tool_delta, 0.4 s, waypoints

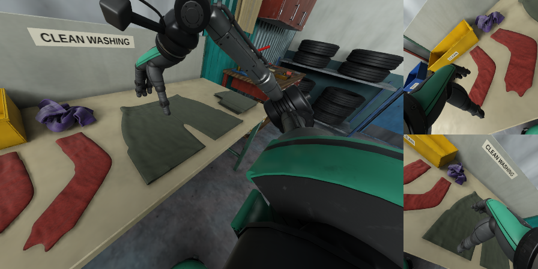R -103 171 327, 0 100 0, -74 0 67, 96, tips 15 -12 123, 21 106 124, 4 106 125, -13 107 122, -28 104 102. L -368 265 26, 0 100 0, 74 0 -67, 96, tips 15 12 123, 21 -106 124, 4 -106 125, -13 -107 122, -28 -104 102. Base. Head -49 32. Camera 1240, 10 62 78, 99 -15 0

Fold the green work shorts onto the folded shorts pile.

R499500500500500500500 L501500500500500500500 B500461519
